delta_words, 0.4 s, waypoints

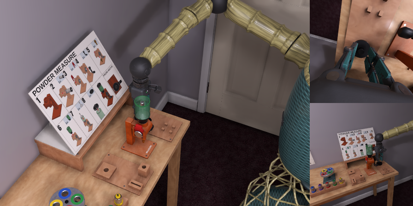R -58 1258 1235, 1 100 -1, -44 0 -90, 32. Base. Camera 1320, 0 70 71, 100 0 0

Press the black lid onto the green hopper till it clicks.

R left 3 down 32 away 1 tipaway 0 B500500500
